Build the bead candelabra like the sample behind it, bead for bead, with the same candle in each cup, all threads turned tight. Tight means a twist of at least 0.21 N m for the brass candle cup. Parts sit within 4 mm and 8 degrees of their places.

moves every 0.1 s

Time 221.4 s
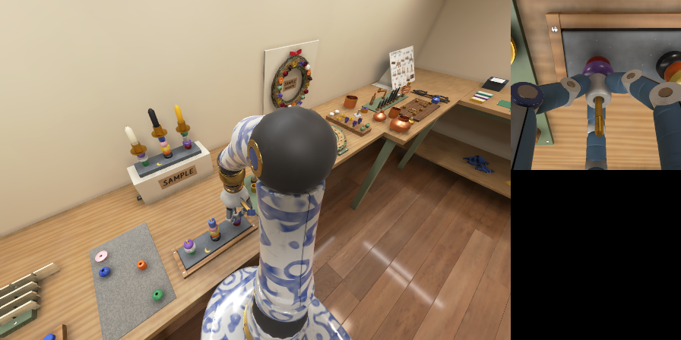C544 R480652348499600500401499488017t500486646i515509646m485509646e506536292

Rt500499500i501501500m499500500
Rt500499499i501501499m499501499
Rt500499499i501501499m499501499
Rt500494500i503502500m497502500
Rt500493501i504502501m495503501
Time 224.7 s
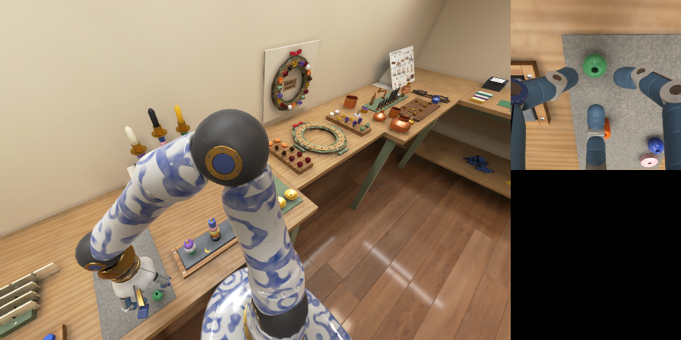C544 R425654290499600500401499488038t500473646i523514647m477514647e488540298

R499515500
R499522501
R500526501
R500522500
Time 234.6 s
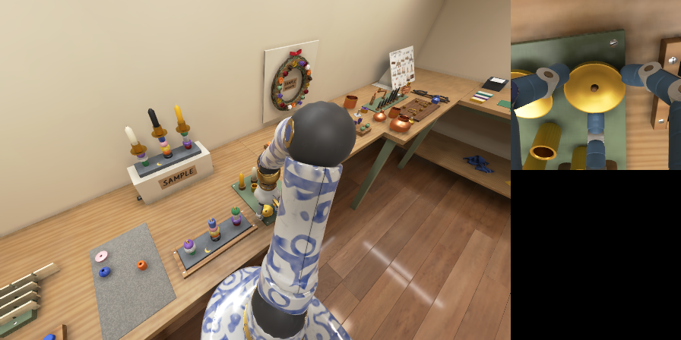C544 R507665361499600500400499500050t500466646i528516646m472516646e518542308

Rt500525490i471483485m529483484
Rt500524491i473484487m527484486
Rt500523491i474484487m526484487
hold
Ri475484487m525484487
hold
R500498500
R500493500
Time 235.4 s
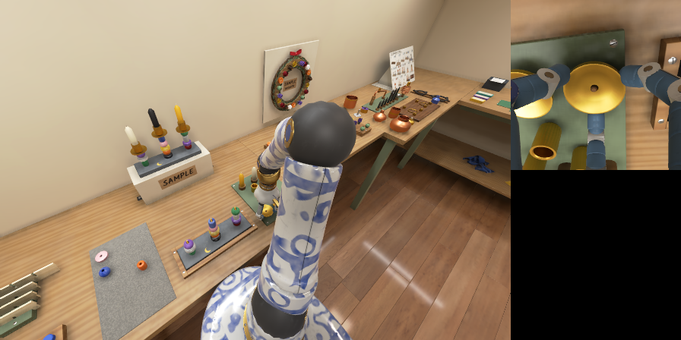C544 R507665361499600500400499500048t500466646i527516645m473516646e518542307

R500487500
R499483499
R498480499
R492476497500499500500
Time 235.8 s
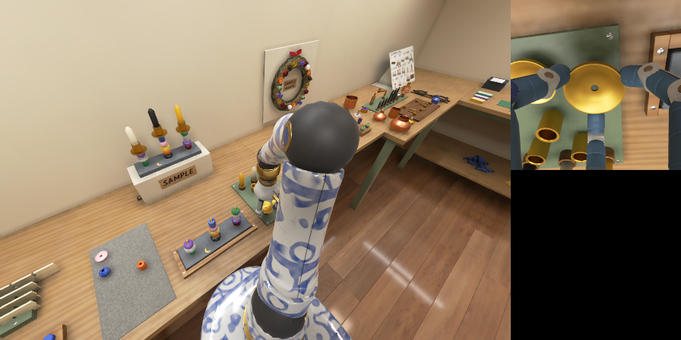C544 R506658361499600501400499500048t500466646i527516645m473516646e517539302

R486473493500498500500
R477467488499497500500
R470463485499496500500
R466461484500496500500
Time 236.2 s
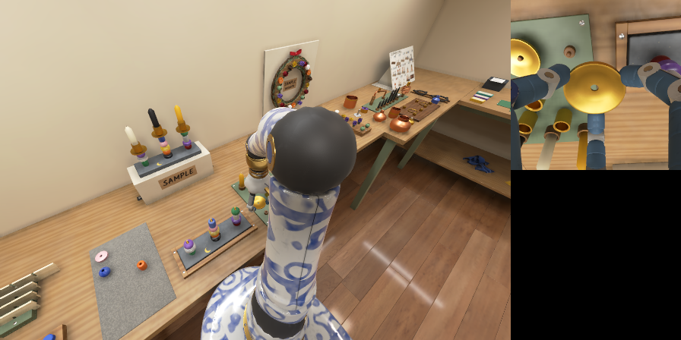C544 R497644356500600500400500496048t500466646i527516645m473516646e510536290

R466461484500496501500
R467461484499496501500
R469463485499496500500
R476472489499497500500i475483487m525483487
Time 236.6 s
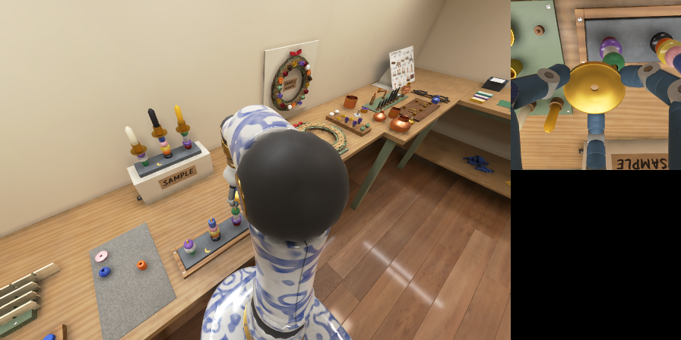C544 R483627349500600501400500490048t500466646i527516645m473516646e503534276

R484482493499498501500
R493491497
R498497499
hold
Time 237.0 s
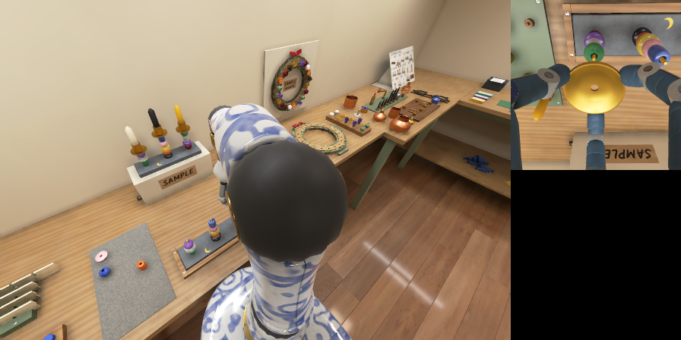C544 R479622347499600500401499488048t500466646i527516645m473516646e502534274

hold
R500507501
R500514501
R500522501
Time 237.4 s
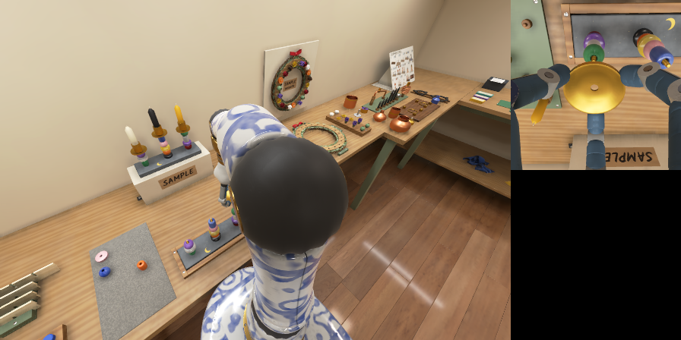C544 R479625348499600500401499488048t500466646i527516645m473516646e502534275

R500526500
R500527501
R501523501i476482488
R501517500
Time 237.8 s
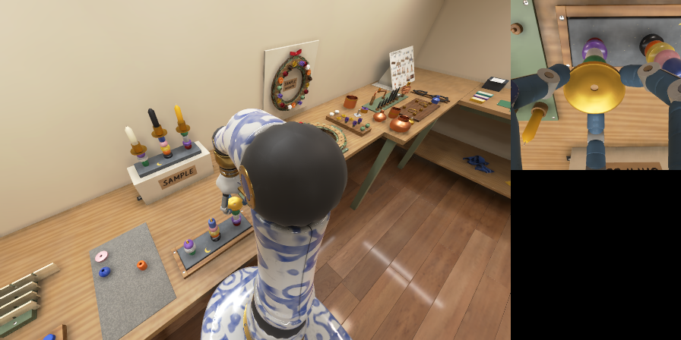C544 R479635348499600500401499488048t500466646i527516645m473516646e504534282

R500511500
R500508499m524483488
R500507500
R500504500
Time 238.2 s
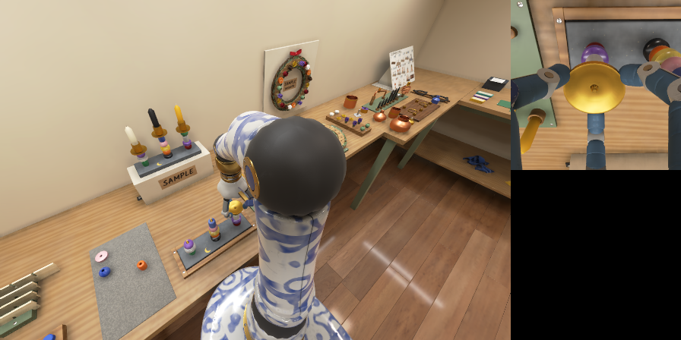C544 R479640348499600500401499488048t500466646i528515646m473516646e505535284

hold
hold
Rt500512496i487491495m512491495
Rt500501500i499500500m501500500
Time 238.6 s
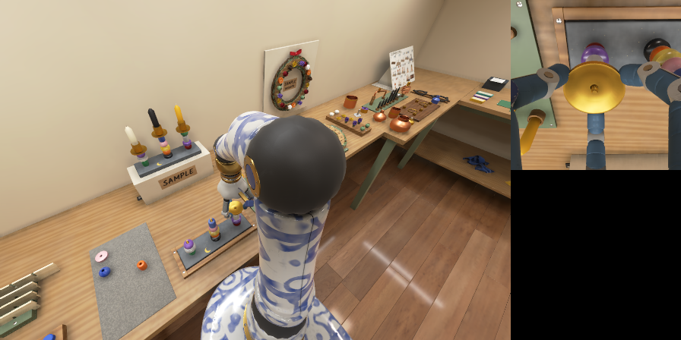C544 R479641348499600500401499488049t500466646i528515646m473516646e505535285

Rt500499500i501500500m499500500
Rt500499500i501501500m499501500
Rt500498500i501500500m499501500
Rt500498500i502501500m498501500
Rt500496500i503502500m497502500
Rt500498500i503502500m496502500
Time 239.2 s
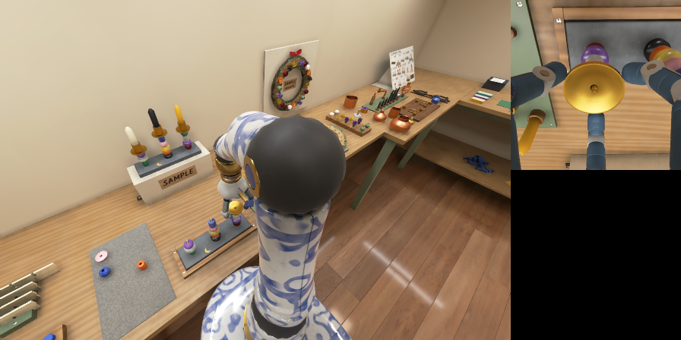C544 R479641348499600500401499488057t500462646i531517646m470518646e505535285

R500500500i503502500
Rm497501500
R500495500
R500487500t500499500
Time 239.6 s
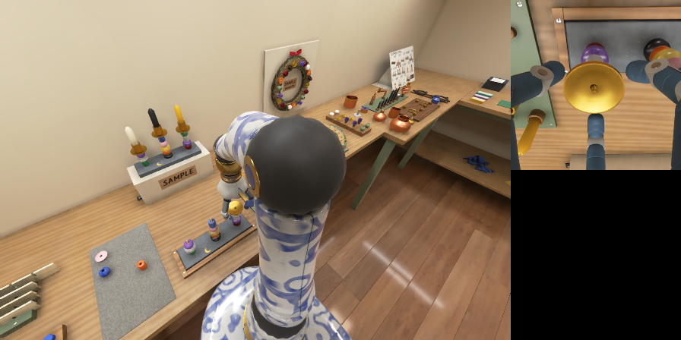C544 R479640348499600500401499488062t500461646i534519646m466519646e505535284

R503483506500499500500t500505500i495498500m505497500
R507486518t500511500i491495500m510495500
R512492532500498500500t500511500i490495500m510495500
R516497544500497500500t500503499i496498499m504498499e518507539
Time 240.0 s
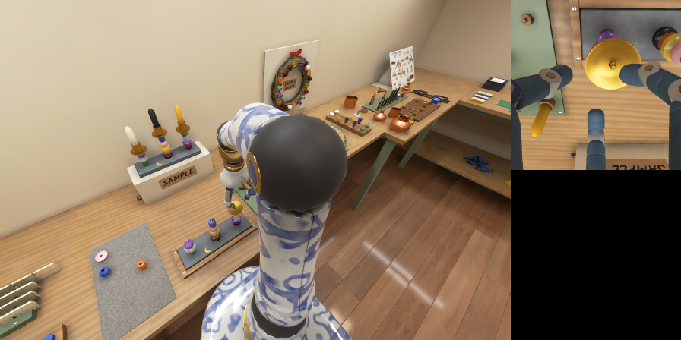C544 R481635355499600500401499486046t500470646i527515646m473516646e506535287

R519503550500497500500t500513496i483491494m516490494
R520508552500497500500t500503501i498499501m502498501
R518511551501497500500t500508498i490494497m510494497
R518511549501497499500t500496502i505503503m495503503
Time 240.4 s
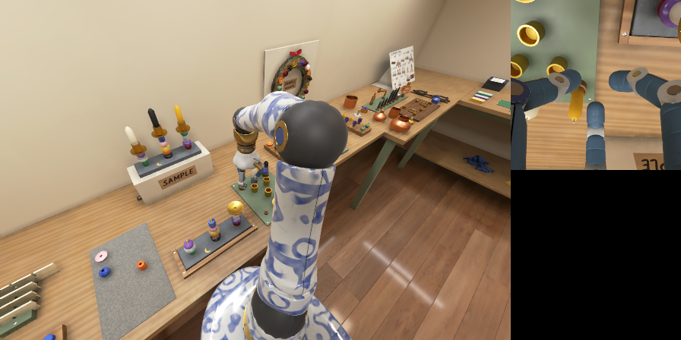C544 R489637374499600499402499482029t500476645i519511645m481511645e515542308

R516510543501497499500t500497501i504502502
R511507531501497500500
R506503518
R503501507
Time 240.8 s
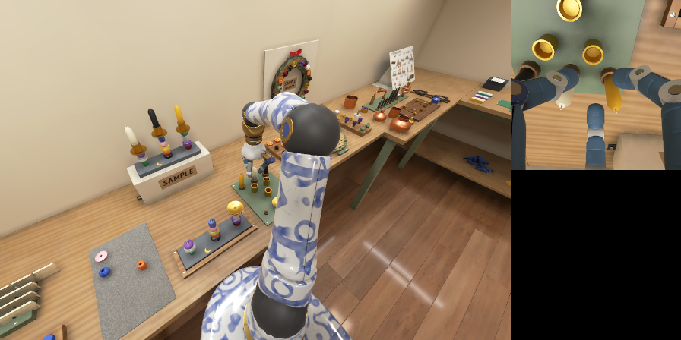C544 R495640391499600499402499478036t500474646i522513647m477513646e519548320

hold
hold
hold
R499507499
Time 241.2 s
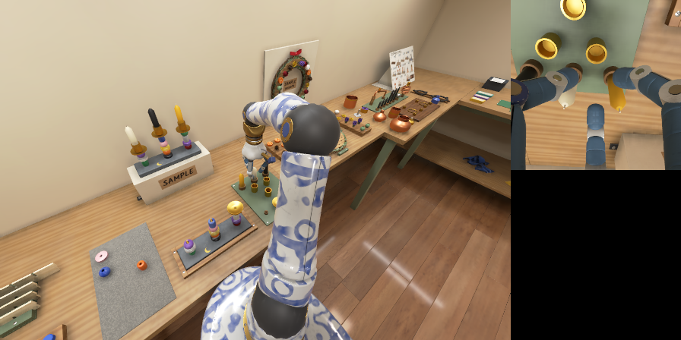C544 R495640391499600500402499478036t500474646i522513647m477513647e519548320

R499516498
R500525498
R500532497
R500535498
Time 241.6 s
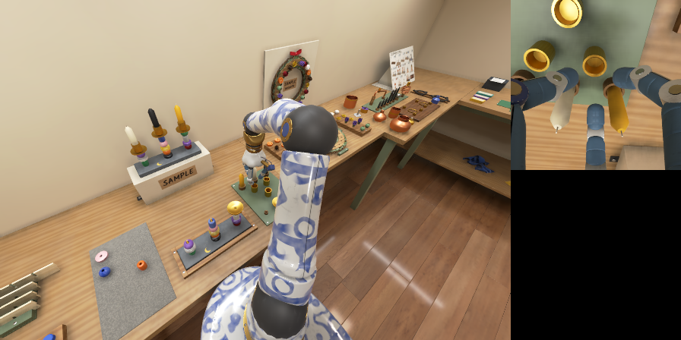C544 R495651390499600499402499478036t500474646i522513647m477513647e519551323

R500532499
R500524499
R500516499
R499507500
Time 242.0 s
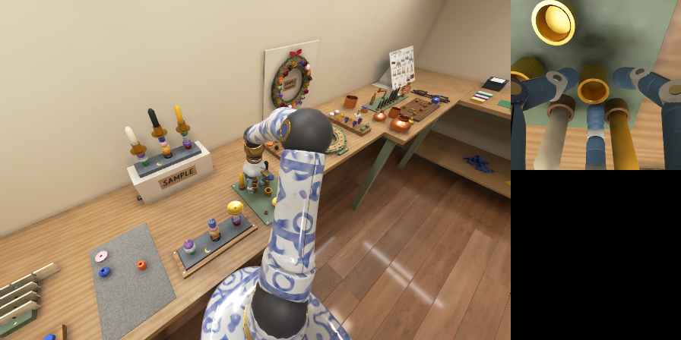C544 R495661390499600500402499478036t500474646i522513647m477513647e519554327

R499502500
hold
Rt500502500i497498500m502499500
Rt500504500i496497500m504498500
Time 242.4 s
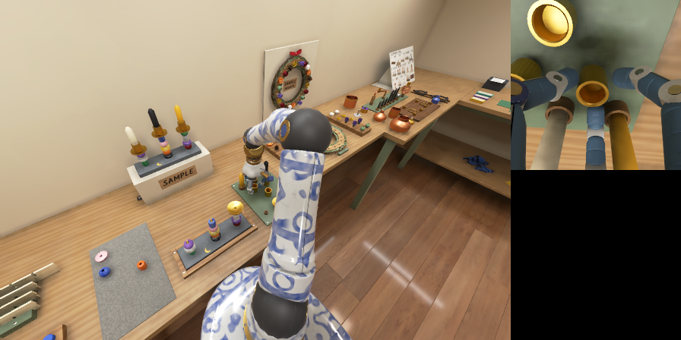C544 R495662390499600500402499478034t500475646i521512647m478513647e519554327

Rt500504500i495497500m504498500
Rt500504500i495497500m504498500
Rt500499500i495498500m504498500
Ri495497500m504497500
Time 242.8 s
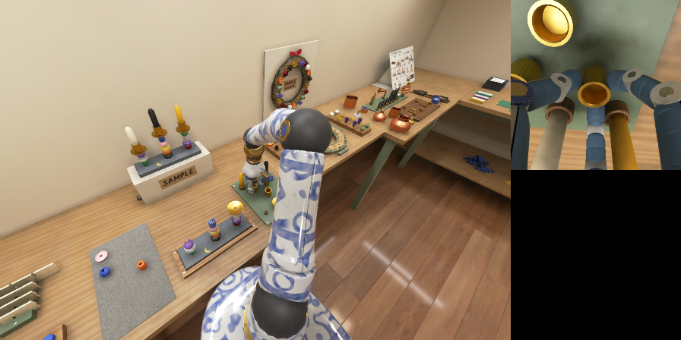C544 R495662390499600500402499478026t500477647i517510647m482511647e519554327

Rt500501499i498499499m501499499
Rt500514495i484491491m515492492
Rt500525488i472484479m529485480
Rt500531482i464480469m536480470
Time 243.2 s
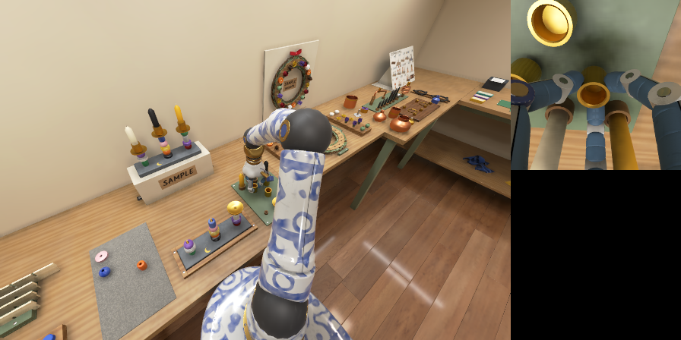C544 R495662390499600500402499478022t500479646i515508646m484509646e519554327

hold
Rm535480471
hold
Rt500528483
hold
R500498500
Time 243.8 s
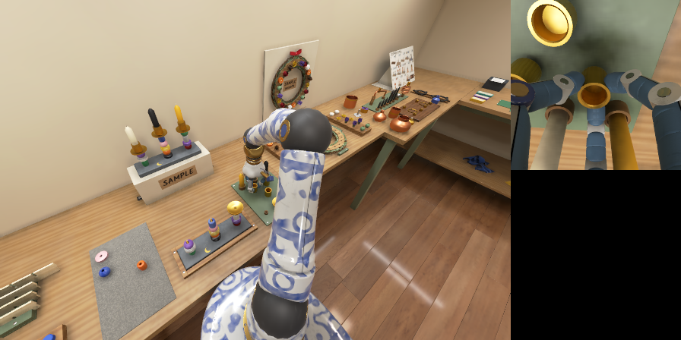C544 R495662390499600500402499478021t500480645i515509646m484510646e519554327

R500492500
R500483500
R500469500
R500458499500499500500
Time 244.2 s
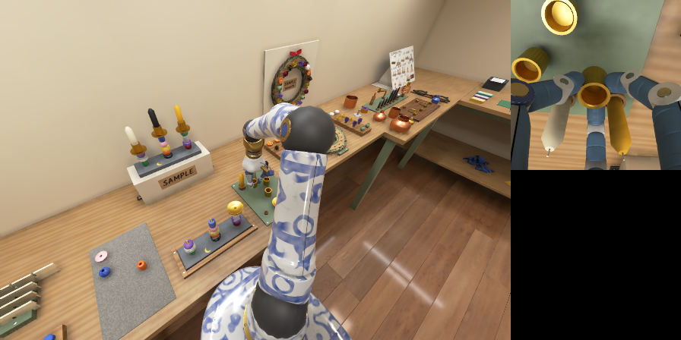C544 R495652390499600500402499478021t500480645i515509646m484510646e519551324

R498458494500496500500
R496465487500492500500
R493476480500487500500
R491485475500484500500
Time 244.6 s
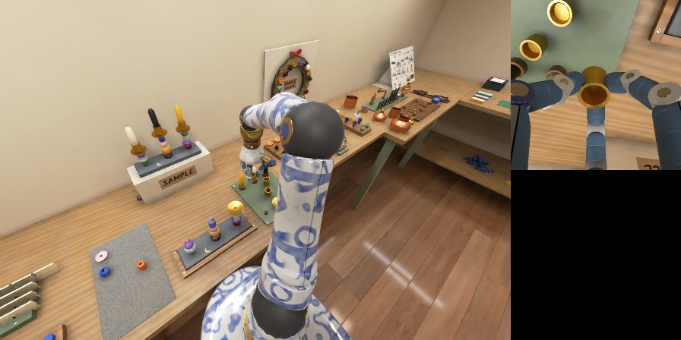C544 R492639384499600500407499464021t500480645i515509646m484510646e518545314

R489488473500482500500
R489488473499482500500
R490489473499483500500
R490489473500483500500
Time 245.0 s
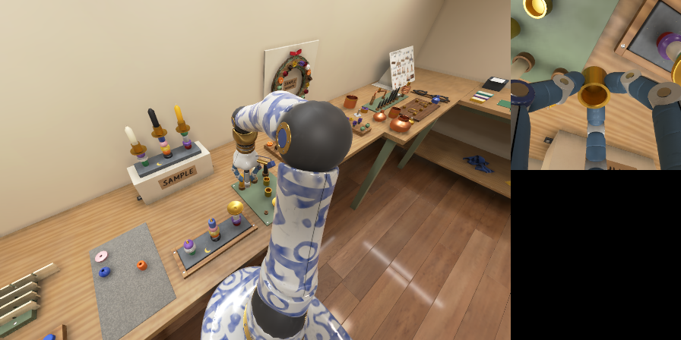C544 R488634372499600500420499441021t500480645i515509646m484510646e515540303

R489489472500483500500
R489489472499482500500
R490489473499482500500
R490489473499483500500
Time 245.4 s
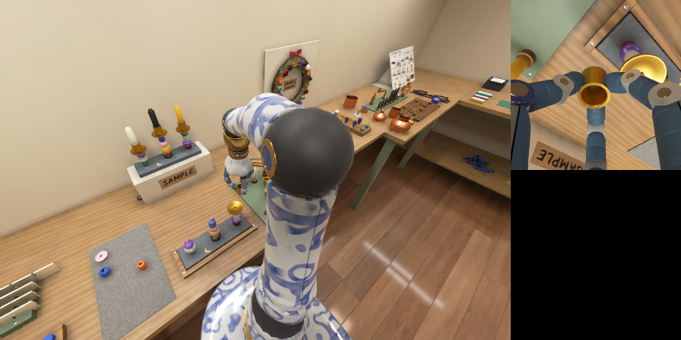C544 R483630360499600500438500421021t500480645i515509646m484510646e510536291

R490489473499483500500i465481470m535480472
R490489474499483500500
R491490477500485500500
R493493483500489500500
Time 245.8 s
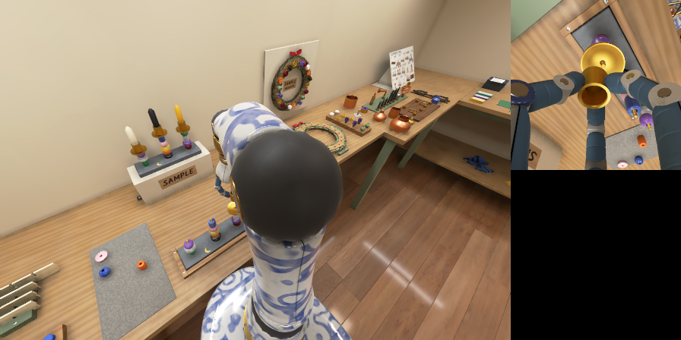C544 R479626350499600500456500410021t500480645i514509646m484510646e502534278

R497496491
R500498498499498500500
hold
R500500500
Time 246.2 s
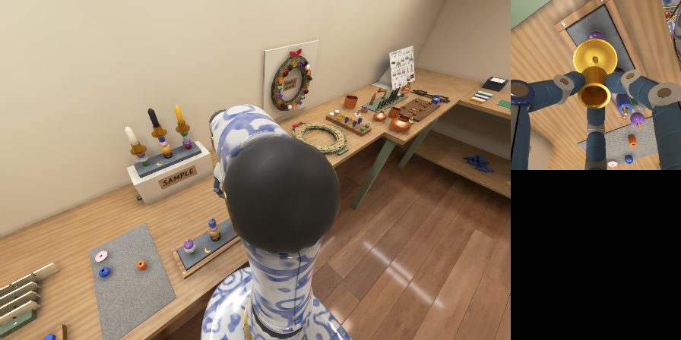C544 R479625348499600499461499408021t500480645i514509646m484510646e501534275

R500501500
R501507500
R502514499
R502517499
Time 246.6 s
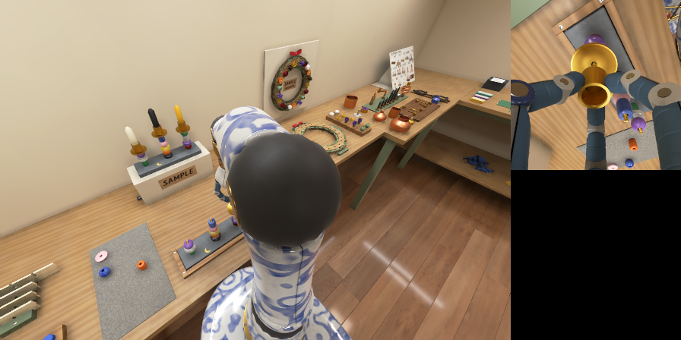C544 R479629348499600499461499408021t500480645i514509646m484510646e502534276

R501516500
R500513500
R500509500
hold
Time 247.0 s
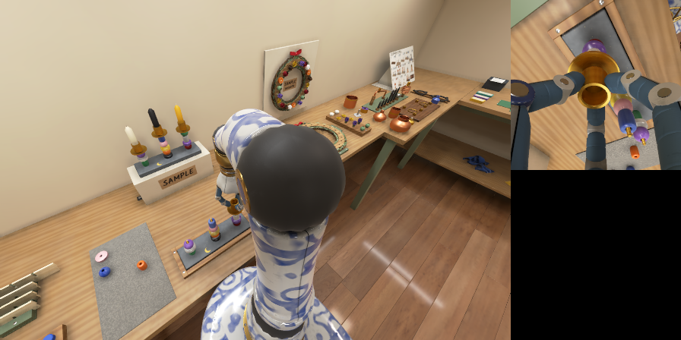C544 R479634347499600499461499408021t500480645i514509646m484510646e503534280

R500501500
hold
hold
R500500500500522500500
R500500500500544500500
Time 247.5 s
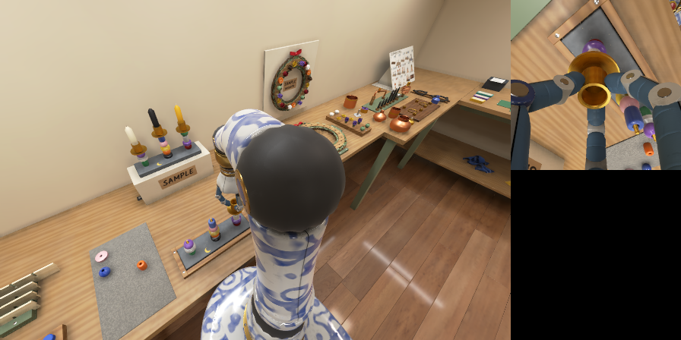C544 R479634347499600499442499418021t500480645i514509646m484510646e503534280

R500501500500553500500
R501501500500553500500
R501500500500552500500i465481471m535481472
R501501500500552500500e496501498
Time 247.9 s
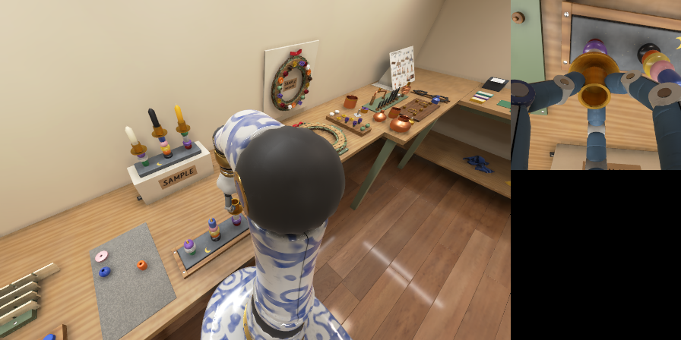C544 R479634347499600500401499483021t500481645i514509646m484510646e503534279

R501501500500552500500
R501500500500552500500
R501500500500552501500
R501501500500553501500
